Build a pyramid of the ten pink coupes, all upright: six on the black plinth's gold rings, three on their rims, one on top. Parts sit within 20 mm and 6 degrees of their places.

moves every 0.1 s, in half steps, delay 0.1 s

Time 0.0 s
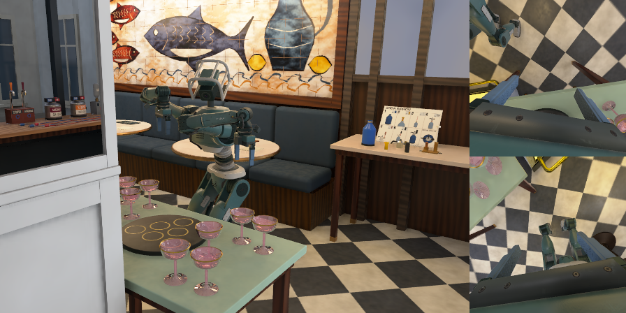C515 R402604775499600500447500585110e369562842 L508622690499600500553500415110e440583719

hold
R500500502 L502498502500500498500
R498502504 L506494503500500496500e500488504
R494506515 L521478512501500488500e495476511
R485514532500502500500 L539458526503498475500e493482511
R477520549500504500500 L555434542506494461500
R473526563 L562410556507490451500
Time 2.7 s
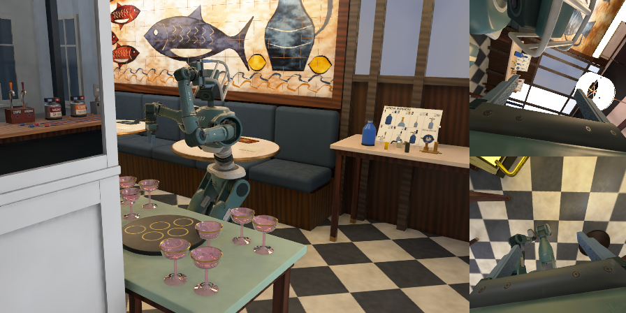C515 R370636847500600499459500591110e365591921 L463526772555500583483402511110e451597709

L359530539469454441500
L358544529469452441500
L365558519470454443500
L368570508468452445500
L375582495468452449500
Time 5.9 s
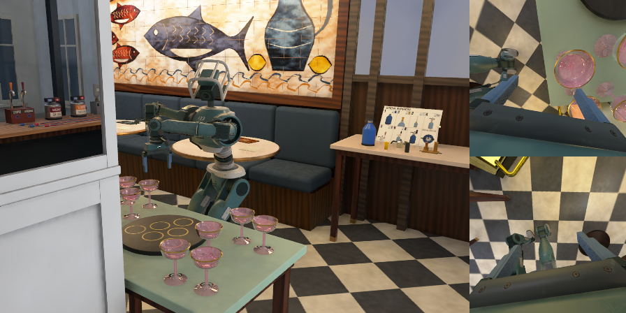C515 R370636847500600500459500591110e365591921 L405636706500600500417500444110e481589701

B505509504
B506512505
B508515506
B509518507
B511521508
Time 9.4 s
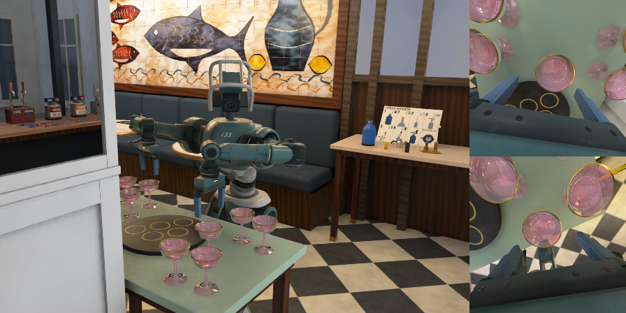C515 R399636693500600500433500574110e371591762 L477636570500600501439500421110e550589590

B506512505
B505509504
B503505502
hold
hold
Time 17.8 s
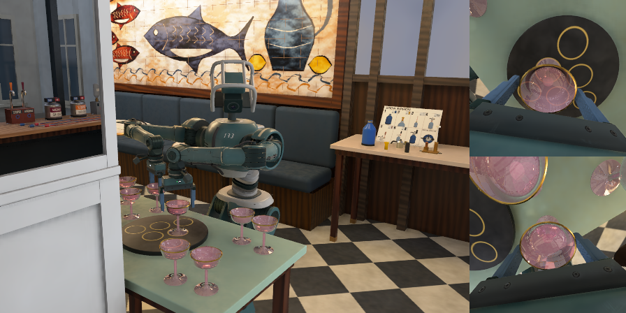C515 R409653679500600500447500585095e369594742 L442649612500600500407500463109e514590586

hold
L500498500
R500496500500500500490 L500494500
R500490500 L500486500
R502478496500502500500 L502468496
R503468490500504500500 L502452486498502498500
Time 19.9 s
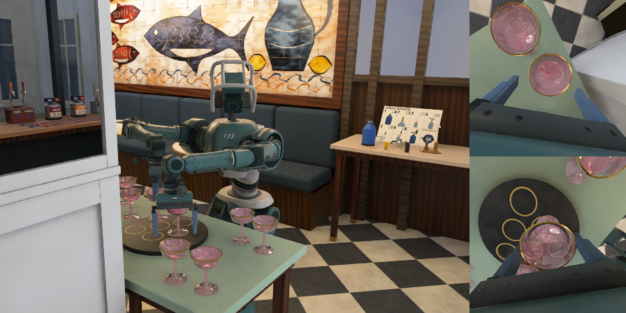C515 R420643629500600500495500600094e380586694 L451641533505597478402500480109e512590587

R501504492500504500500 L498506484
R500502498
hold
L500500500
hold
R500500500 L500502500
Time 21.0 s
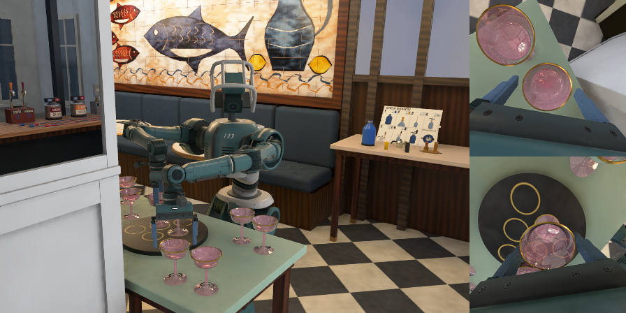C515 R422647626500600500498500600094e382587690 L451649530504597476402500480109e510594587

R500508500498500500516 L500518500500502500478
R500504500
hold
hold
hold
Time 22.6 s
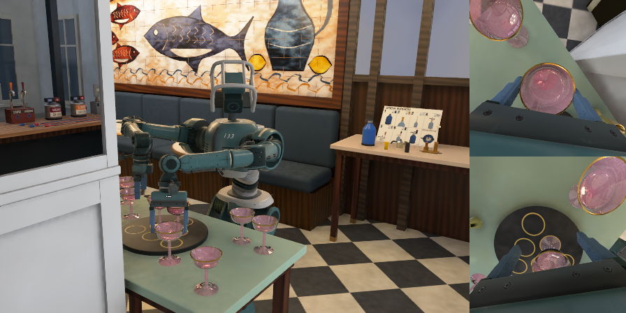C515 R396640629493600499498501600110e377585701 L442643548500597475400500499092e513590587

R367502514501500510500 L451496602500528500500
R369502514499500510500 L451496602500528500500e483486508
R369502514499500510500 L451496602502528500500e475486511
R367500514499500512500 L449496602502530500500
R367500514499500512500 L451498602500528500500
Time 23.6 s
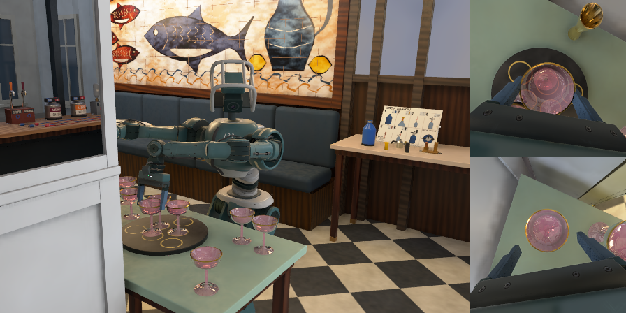C515 R332641635477597498497501600110e374590705 L418643598488597478411499546092e499587593

R482506500500500504500 L493504513500506500500
L498502502
hold
hold
R500500500 L500500500
R500502500 L500502500
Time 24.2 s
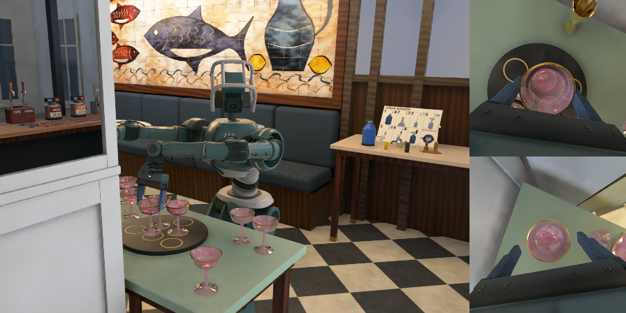C515 R330642635475597499497501600110e374591705 L418643599487597478412499548092e498587593

R500516500 L504508504
R498530500 L507516509
R498538500 L505522510
R500536500 L505522506
R500528500 L502516502
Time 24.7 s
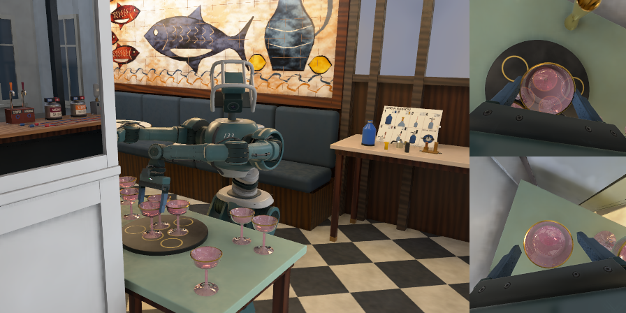C515 R330649635475597499497501600110e374594705 L419647601487597478412499548092e498589593

R500518500498500500477 L500510500500500500518
hold
hold
L500500500
hold
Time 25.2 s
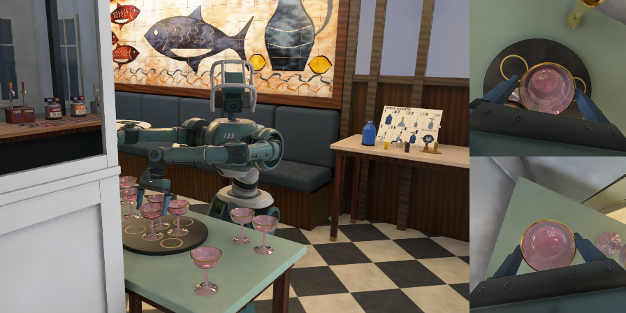C515 R330652635475597498497501600094e374595705 L419649601488597478412500548110e498590593

hold
R500500500500500500492
R500496500 L500494500
R500492500 L500486500
R502478498 L500464500
R508466497 L502442496
R523462493 L510426485
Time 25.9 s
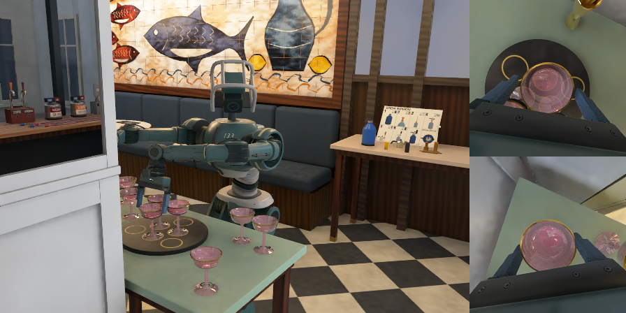C515 R330649635475597498497501600094e374593705 L419643601487597478412499548110e499586593

R539466488e502474502 L521426472
R556478482 L536450446
R568488479 L550478424
R576496478 L562500407
R578496475 L568510400
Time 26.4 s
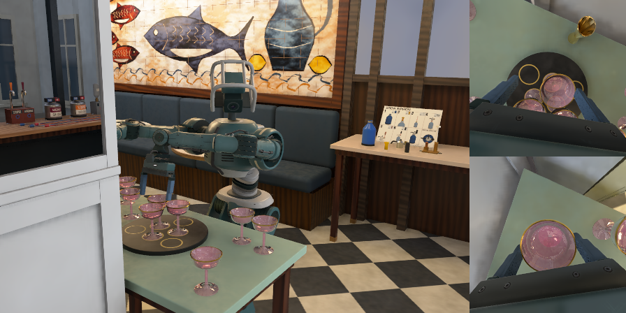C515 R343643631475597498497501600094e374588705 L428630587487597478412499548110e511583589

R578496475 L571516396e570512478
R578496475 L571516396e569508485
R578496477 L571514396
R578496477 L571514396
R578496477 L571514396
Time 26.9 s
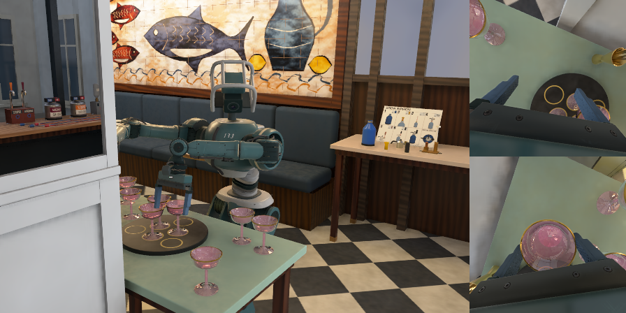C515 R364642625475597498497501600094e377587701 L446634560488597479412499548110e529587584

R578498475 L569514398
R578498475 L569514398
R578498477 L569514398
R574498478 L570516400
R568502479e524490465 L564518407
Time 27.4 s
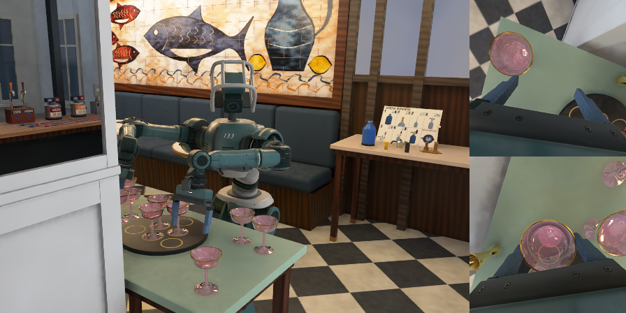C515 R385641619475597498497501600094e382585692 L465638532488597479412499548110e536591584

R553506484 L550520424
R537510490 L534518446
R520510496 L519512470
R508506497 L509508487
hold
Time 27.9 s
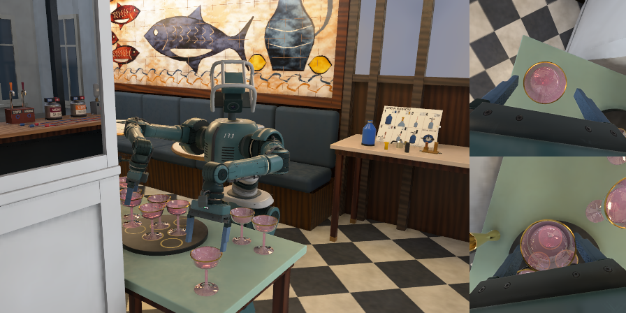C515 R396643616475597498497501600094e385585688 L475642517488597479412499548110e534594583

hold
hold
hold
R506508499 L500514500
R512516499 L500530500
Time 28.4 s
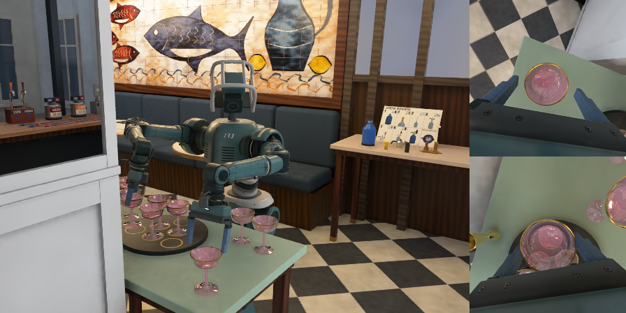C515 R396643616475597498497501600094e385585687 L475643517488597479412500548110e534594583

R512522499 L500540500
R508520499 L500538498
R504514500 L500528500
R502508500500500500517 L500516500498500500478
R500504500 L500506500
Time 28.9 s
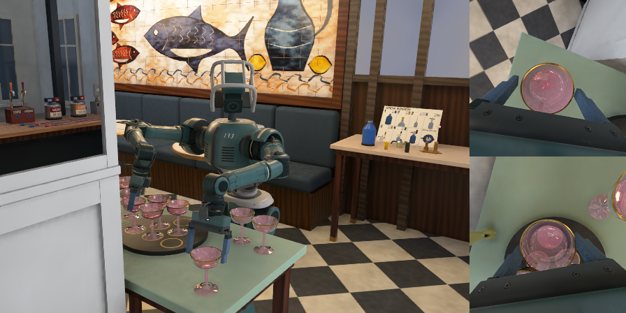C515 R398648615475597498497501600094e385587686 L475651517488597479412500548110e534598583

L500502500
hold
hold
R500496500 L500496500
R500486500 L498490502500500500490
R500462500500498498500 L497476506500496500500
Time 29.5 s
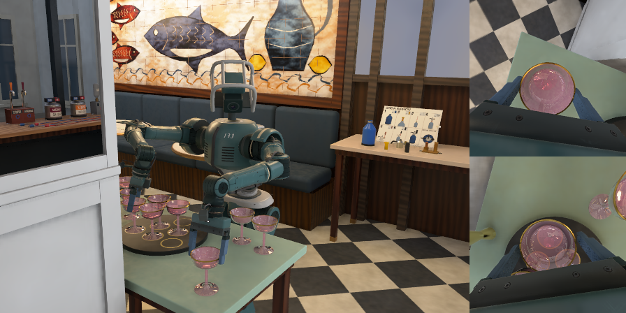C515 R398648615475597498497501600110e385587686 L475651517488597478412500548094e535597583

R498440504500496496500 L493464513500494500500
R492426517500492496500 L483462530500488500500
R488428538501488494500 L473468551502480500500
R477452567501484492500 L463478570502474500500
R468482592501482492500 L458488579500472500500e502480502
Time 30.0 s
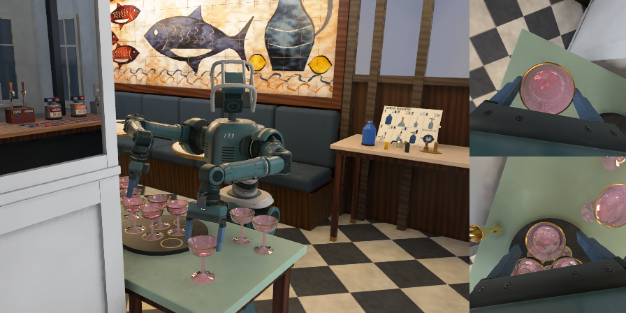C515 R396631621479598497490501599110e381580696 L471643525490597477407500537094e537593583

R462504611503482492500 L455494585500470500500
R461512619503482492500 L455496587502468500500
R459516623503482492500 L455498587502468500500
R459518623503482492500e476522635 L453496588500468500500
R457518625503482490500 L453496588500468500500
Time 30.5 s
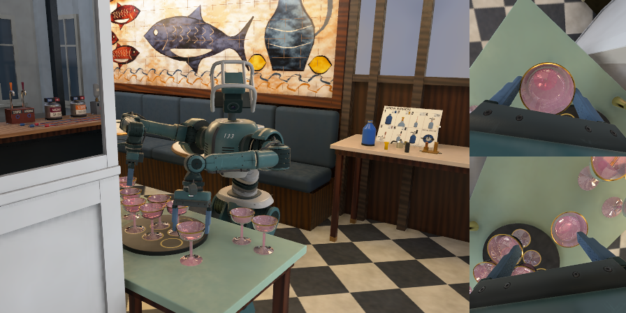C515 R386633651487599495473501596110e370585729 L459642548497597475401499510094e532589584

R459518625505482489500 L455496587502468500500
R459518623505482491500 L455496589502468500500
R459516621505482493500 L455496587500470498500
R459518621505482493500 L457498585500470498500
R462520613505484491500 L458502579500470500500
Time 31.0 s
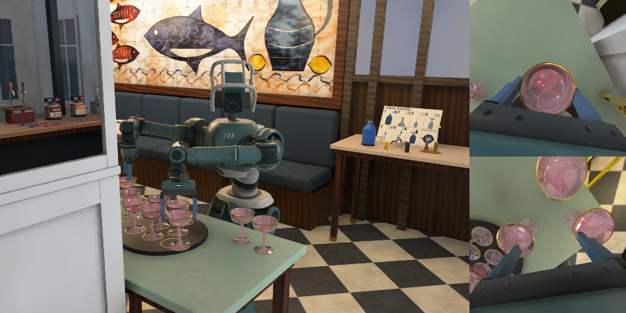C515 R375638684495600496457501590110e375594763 L447641571505597475402500482094e519587586

R469522590505486493500 L466506562502474502500
R477520565504488496500 L476510543502480500500
R488514538 L488510523500488500500
R494508517502498500500 L495506511500494500500
R498504504 Le498492502
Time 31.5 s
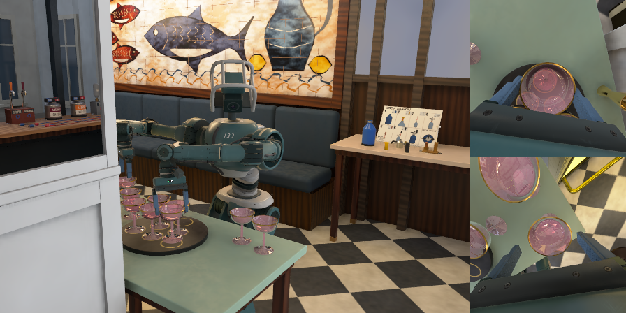C515 R368642703500600499449501586110e381599776 L441643584509597476407500464094e511588588

hold
L500500500
hold
R500502500 L500502500
R502514500 L498508504
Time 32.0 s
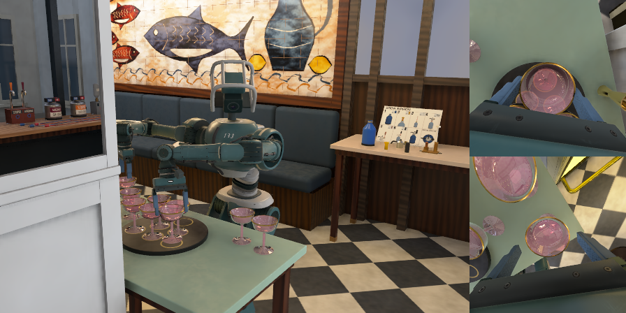C515 R368643703500600499448501586110e381599776 L441643584509597477407500463094e511587588

R502528500 L497516508
R502536500 L497522508
R500538500 L499522506
R500530502 L500516504
R500518502500500500477 L500510502500500500516
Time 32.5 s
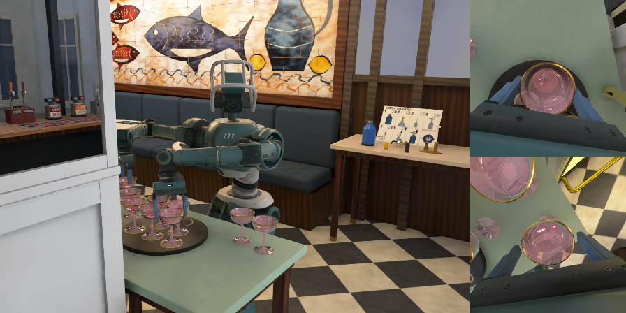C515 R368651703500600499448500586110e382600777 L440648586509597477407500463094e510588588

hold
R500502500
hold
R500500500
R500496500 L500496500
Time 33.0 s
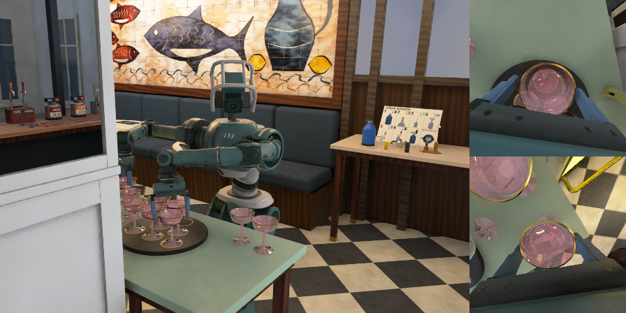C515 R369652703500600499448501586094e382600777 L440649586509597477407500463110e510589588

R502488498 L500488500
R511474493500498500490 L500468500
R524462483500496500500 L500450500502500502500
R549462467500494500500 L504434502504500502500
R573470452500492500500 L514430502504500502500
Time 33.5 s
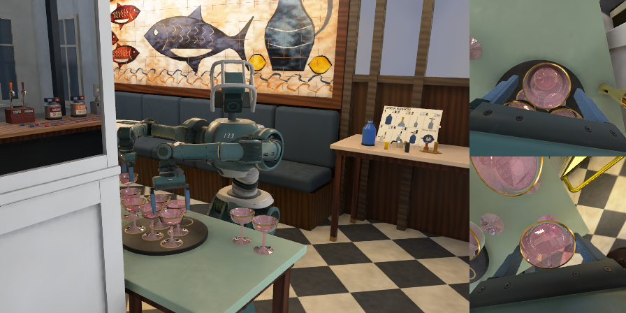C515 R374645699500600499446501584094e380599774 L441639586509597478407500463110e511585588

R590480440500490500500e469472439 L535444508506500503500
R603490432500488498500 L558468516508500503500
R609494430500486498500 L579494520508500503500
R609498428500486498500 L589508521508500503500
R609496428500488498500 L595516524508500503500
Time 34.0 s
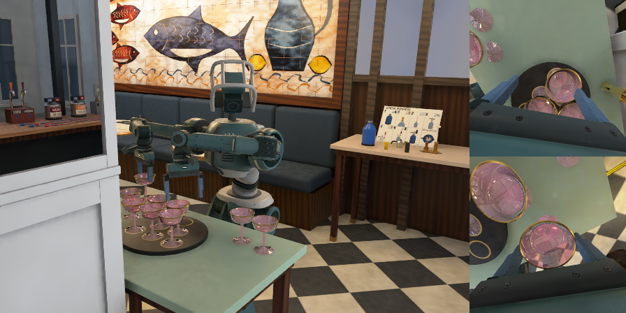C515 R401642682500600500437500578094e371591751 L457632590505599484407499464110e528583585

R609496428498488498500e490464366 L597518526508500503500
R607496426498488500500e503462359 L597518526508500503500
R604496422500488500500e516468353 L599518525508500503500
R595496415500488498500e533478356 L597518524508500503500
R587498408498488498500e544484366 L595518524508500503500
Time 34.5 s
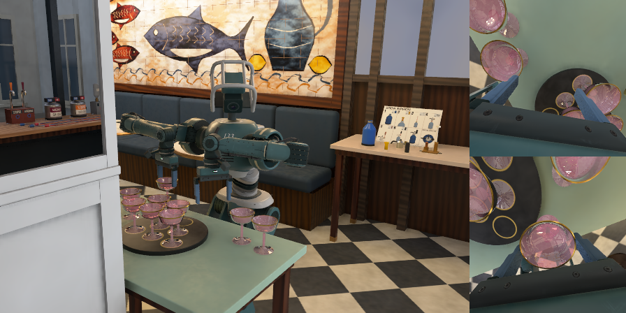C515 R426642664500600500430500571094e371584720 L480636596502600491407498464110e550587586

R578500401498488498500 L593520524508500501500
R568502402498488498500 L587522523508500501500
R552506420498490500500 L570522519508500501500
R538510442498492500500 L550520513506500501500
R520510466 L527514507
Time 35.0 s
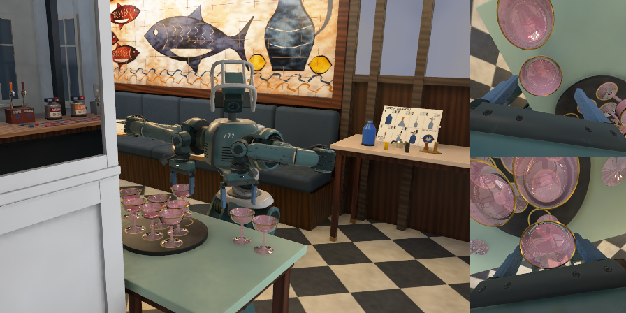C515 R445642640500600500422500563094e386583687 L503642602499600498407498464110e578595597

R506506483500498498500 L510508503502500500500
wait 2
L500500500
hold
R500502500 L500502500
R498508496 L500514500
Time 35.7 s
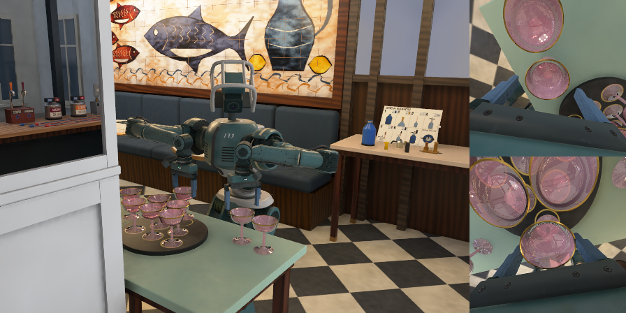C515 R446643638501600500422501562094e387583685 L505643602499600499407499464110e580596598

R495516492 L502528500
R493520493 L502536500
R495520494 L502538500
R498516498 L500528502
R500510500500500500516 L500518502500500500477
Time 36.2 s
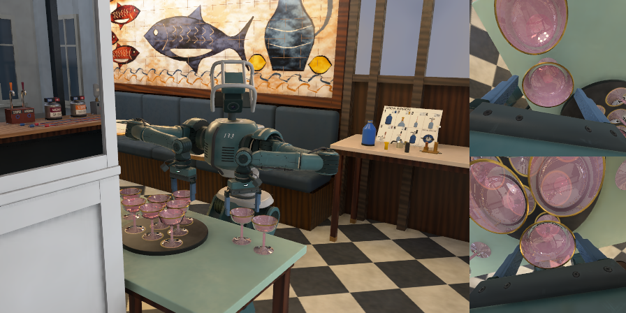C515 R445648637501600500422501562094e387586685 L505651602499600499407499464110e581598598

R500506500
hold
R500500500
L500500500
hold
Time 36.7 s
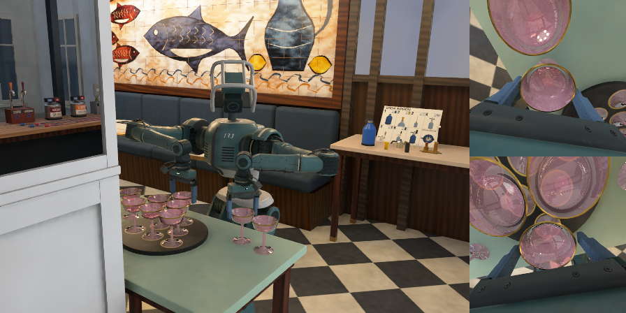C515 R445649637501600500422501562110e387587685 L505653602499600499407499464094e581598598

hold
R500496500 L500496500500500500490
R500490500 L500486500
R500474500 L500462500
R496458500 L498438498500502500500
R486448503 L498410500
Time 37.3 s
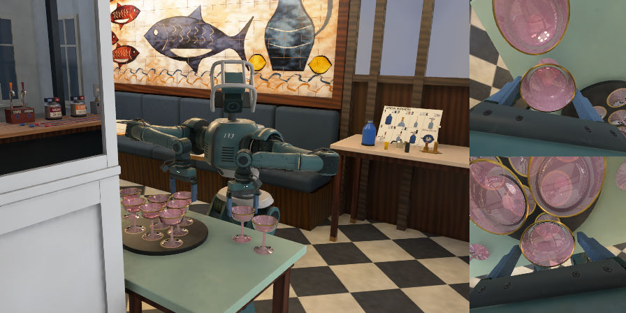C515 R445645637501600500422501562110e387584685 L505647602499600499407499464094e580597598

R473450509e489470527 L496394500500504500500e485466492
R454466517 L485394506500506500500e472458485
R436484525 L471404509500506500500
R420500527 L442430518500506500500
R415508529500500502500 L416456527500506500500
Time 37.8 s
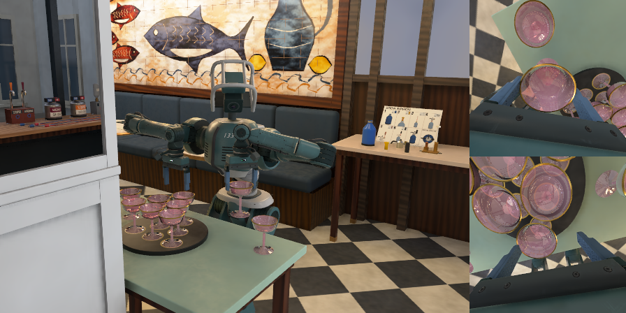C515 R434636641501600500422501562110e380581697 L501621604499600498405498468094e570587593

R415508531 L399474533500506500500
R415508531 L389484536500506500500e383456474
R415508531 L383488539500506500500e376458485
R415508531500500500500 L383488539500506502500e377462497
R415508531 L383488539500506502500e380468507
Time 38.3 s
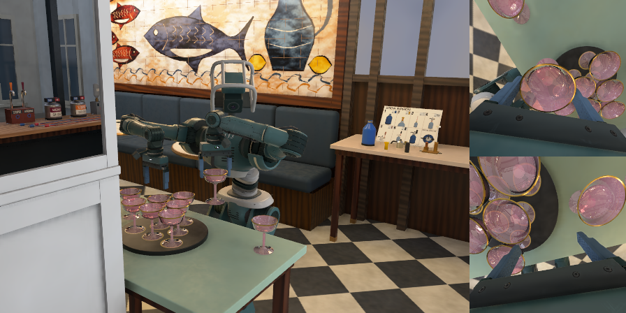C515 R413638648500600500422501562110e373585712 L476616612500600498404500473094e545577587

R415508529 L385488539500506502500e381474517
R419510529 L387490536500506502500e388480524
R424510526 L395494534500506502500
R440514523 L414500527
R457516515 L438506519500504502500
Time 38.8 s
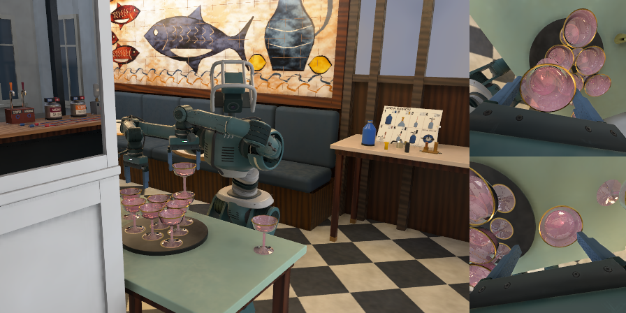C515 R389640656501600499422501562110e369589730 L443613623500600499402499479094e510570594

R477512509 L467508508
R492506503 L486506502
hold
hold
R500500500 L500500500
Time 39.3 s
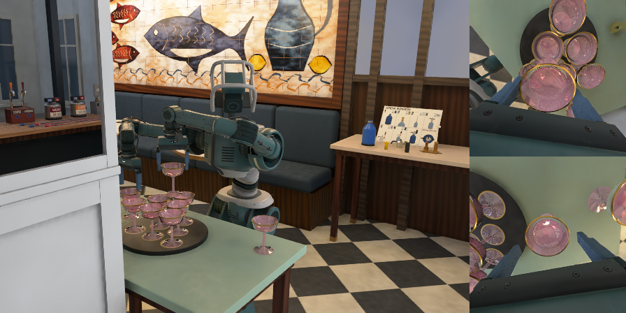C515 R385643658500600499422501562110e369591732 L437614625499600499402499480094e505571595

hold
R500502500
R500514500 L500508500
R500528498 L500516500
R500538498 L500520500
R502538500 L500520500
R502528500e500504498 L500516500
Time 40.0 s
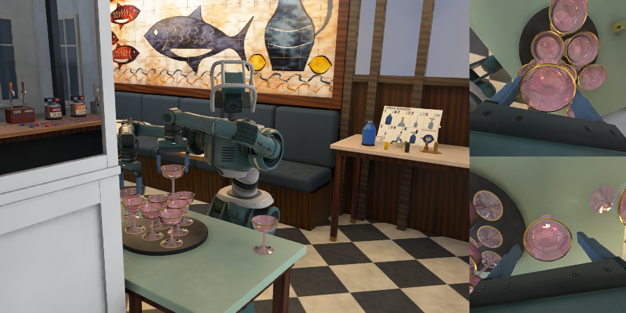C515 R385649658500600500422501562110e369593731 L437617625499600499402499480094e505572594

R500518500500500500477 L500510500500500500516
hold
L500504500
R500500500
hold
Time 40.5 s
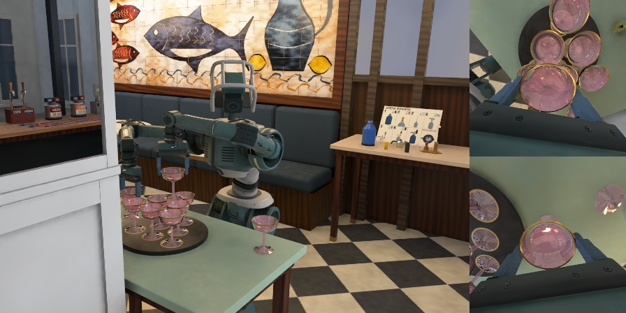C515 R385652658500600499422501562093e369593731 L437619625499600499402499480094e505573594

hold
R500500500500500500493
R500500500500500500504
hold
R500498500 L500494500
R500490500 L500486500
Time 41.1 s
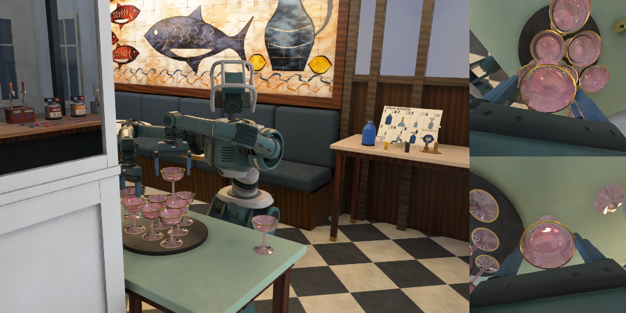C515 R385652658500600499422501562093e369593731 L437619625499600499402499480110e505573594

R500472500 L502462500
R500452500 L504442500
R500430500 L515432494500496500500
R500416500 L533438484
R500408498 L557470472500496500500
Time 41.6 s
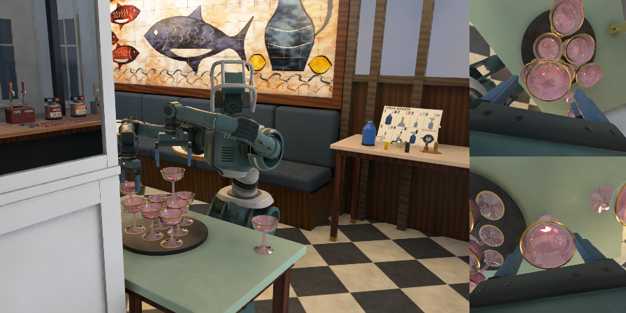C515 R385640658500600499422501562093e369589732 L439607624499600499402499478110e509567595

R502406498e507460493 L580506461500494498500
R503412494e509460487 L598532453500494498500
R507418487e510462479 L605544448500494500500
R517438470 L607550448500494500500
R527458453 L607552450
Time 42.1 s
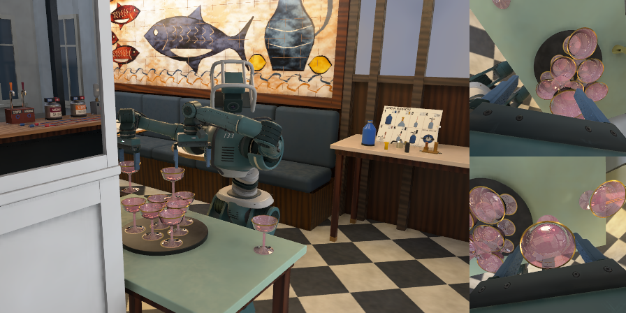C515 R386619657501600499422501562093e371581729 L460610614499600499403498474110e529572588

R537478436 L609552448500496498500
R544490427 L609552448500494498500
R548496420 L609550448500494498500
R547496418e534482420 L607550450500494498500
R547496418 L607550450500494500500
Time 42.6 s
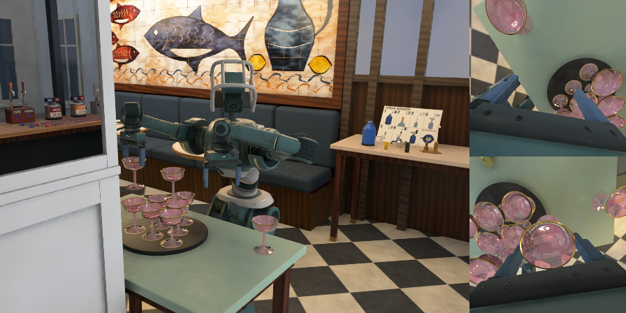C515 R396612640500600500422500562093e376575710 L488624601499600499405499470110e561586589

R548496420 L607550450500494500500
R548498422 L605550450500494498500
R542502427 L598550453500496498500
R532506444 L578544461500496498500
R522510461 L557536474
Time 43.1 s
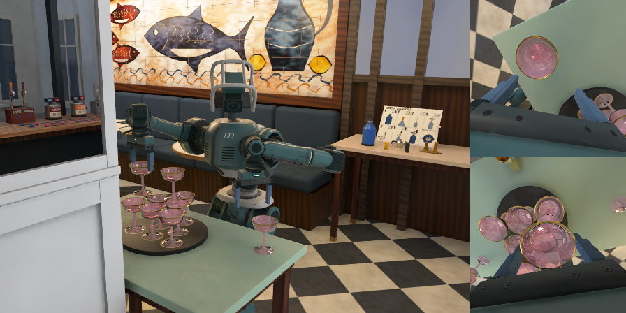C515 R408612619501600500422500562093e388573689 L516637587499600499406499465110e588598605

R512508479 L533524484498498500500
R505506491 L513514493498498500500
hold
L500500500
R500500500
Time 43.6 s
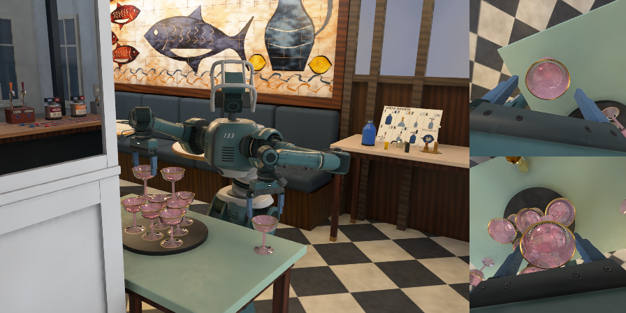C515 R412613613500600500422501562093e392574684 L524643583500600499407499463110e594600611

hold
L500502500
R506508503 L500516500
R511516505 L500530500
R511520505 L500536500
R506520503 L500536502
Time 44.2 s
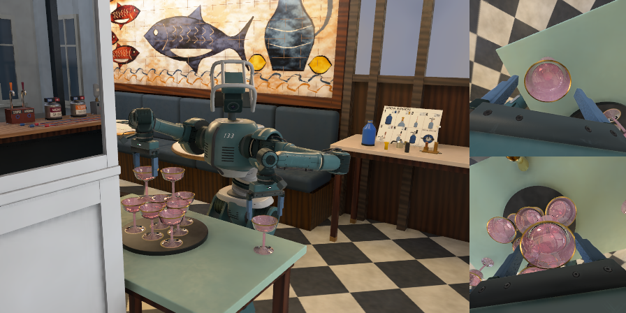C515 R413616614500600499422501562093e391575685 L524647583500600498407499463110e595601611

R502516502 L502528500
R500510500500500500518 L500518500500500500477
R500504500 L500508500
hold
hold
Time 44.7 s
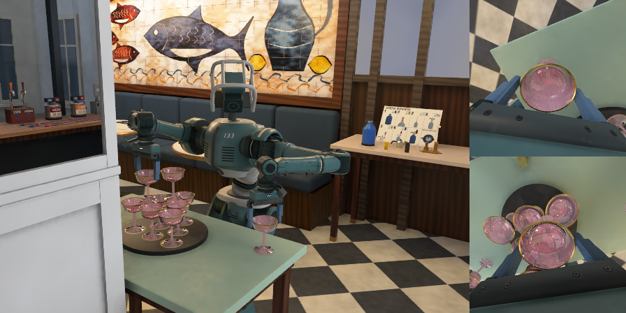C515 R414619614501600500422501562106e390576685 L524653583500600499407499463095e595601612

hold
L500500500
L500500500500500500493
R500494500 L500496500500500500504
R500486500 L500486500
R500464500500502500500 L500464500
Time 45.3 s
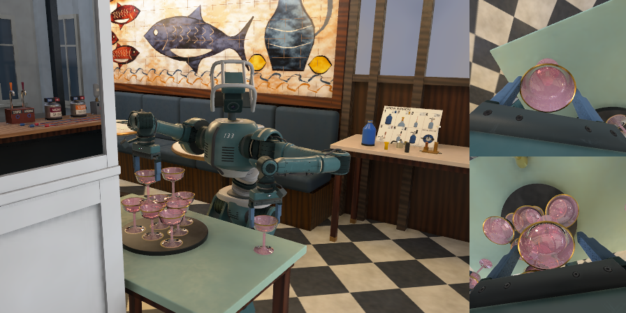C515 R414618614500600500422501562110e390576685 L524652583500600499407499464092e595601612

R498442502500504500500 L496440500
R487430511500508502500 L484422502
R473436525500512502500 L466414506
R450468544500514500500e473482547 L441424510
R434504561500516500500 L415440513e429464439
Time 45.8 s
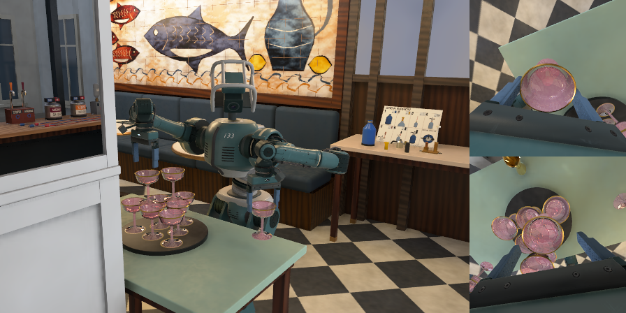C515 R411604617499600500426500567110e392570687 L521636584500600498407499463092e591599608

R420530575500516500500 L395456515
R412542582500516500500 L385462518
R412546582500516500500 L384468521
R412548582500516500500 L383466519
R413548584502516500500e466530592 L383466519e388456468
